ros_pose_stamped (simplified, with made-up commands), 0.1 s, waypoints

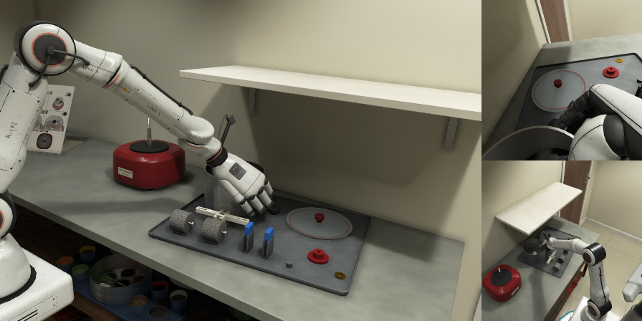R 704 -288 866, 67 13 -73, -8 -97 -24, 36, tips 21 38 176, 30 95 178, 6 96 178, -18 96 173, -39 99 155. Base. Camera -279 -826 1355, 81 49 -32, 54 -84 5
pose: {position: {x: 0.7041, y: -0.2875, z: 0.8660}, orientation: {x: -0.926, y: 0.081, z: -0.355, w: 0.099}}
gripper: {position: 0.0360}
thumb: {thumb_x: 0.0211, thumb_y: 0.0379, thumb_z: 0.1764}
index: {index_x: 0.0296, index_y: 0.0948, index_z: 0.1781}
middle: {middle_x: 0.0058, middle_y: 0.0955, middle_z: 0.1776}
ring: {ring_x: -0.0176, ring_y: 0.0962, ring_z: 0.1727}
little: {little_x: -0.0394, little_y: 0.0986, little_z: 0.1551}
base: {forward: 0.0000, left: 0.0000, turn_left: 0.000}

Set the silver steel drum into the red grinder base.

pose: {position: {x: 0.7042, y: -0.2875, z: 0.8660}, orientation: {x: -0.926, y: 0.081, z: -0.355, w: 0.099}}
gripper: {position: 0.0305}
thumb: {thumb_x: 0.0211, thumb_y: 0.0429, thumb_z: 0.1764}
index: {index_x: 0.0296, index_y: 0.0898, index_z: 0.1781}
middle: {middle_x: 0.0058, middle_y: 0.0916, middle_z: 0.1776}
ring: {ring_x: -0.0176, ring_y: 0.0912, ring_z: 0.1727}
little: {little_x: -0.0394, little_y: 0.0936, little_z: 0.1551}
base: {forward: 0.0004, left: 0.0004, turn_left: 0.000}
